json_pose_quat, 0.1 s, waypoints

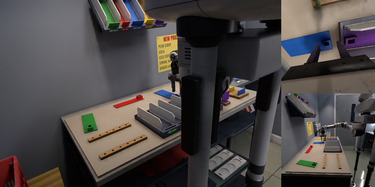R 690 -318 61, 0 0 -100, -100 -6 0, 55. Base. Camera -126 440 484, 80 -48 -36, -54 -84 -9
{"arm": {"position": [0.690, -0.318, 0.061], "rotation": [0.001, -0.728, 0.686, 0.000], "gripper": 0.055}, "base": [0.000, 0.000, 0.000]}

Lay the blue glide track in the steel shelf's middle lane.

{"arm": {"position": [0.690, -0.318, 0.062], "rotation": [0.001, -0.728, 0.685, -0.001]}}
